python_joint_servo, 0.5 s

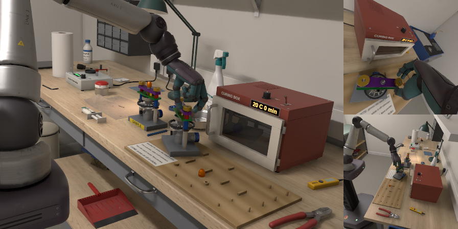R joints -66 34 -66 98 0 46 60, 549 58 161, -1 1 -100, 64 -76 -1, 30, tips 15 24 124, 24 69 125, 6 70 126, -10 40 66, -21 39 59. Torso joints 665. Base. Camera -97 -702 456, 58 75 -31, 80 -59 7
arm.servo_j([-1.153, 0.596, -1.152, 1.713, -0.001, 0.807, 1.044])
arm.gripper.move(0.030)
arm.move_thumb(0.015, 0.024, 0.124)
arm.move_index(0.024, 0.069, 0.125)
arm.move_middle(0.006, 0.070, 0.126)
arm.move_ring(-0.010, 0.040, 0.066)
arm.move_little(-0.021, 0.039, 0.059)
torso.move(0.665)
base.move(0.000, 0.000, 0.000)

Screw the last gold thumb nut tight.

arm.servo_j([-0.776, 0.273, -0.722, 1.877, 0.069, 0.430, 0.199])
arm.move_index(0.024, 0.068, 0.125)
arm.move_ring(-0.010, 0.040, 0.065)
arm.move_little(-0.021, 0.039, 0.060)
